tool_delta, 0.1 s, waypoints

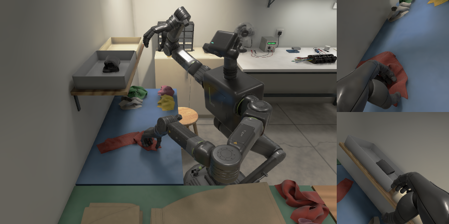R -79 317 1116, -36 92 -16, -85 -39 -36, 62, tips 15 8 124, 21 85 125, 4 85 125, -12 86 121, -27 88 110. L -76 723 800, -2 100 1, 75 2 -66, 27, tips 15 -26 124, 21 -67 125, 4 -69 125, -12 -66 122, -28 -67 109. Base. Camera 1538, 0 55 84, 100 0 0

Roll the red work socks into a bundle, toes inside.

R500501501500500501501i500501499m500500500r500500500l500500499 L500497504500501499482t501487496i500507498m500504499r500502500l500501500 B500500500
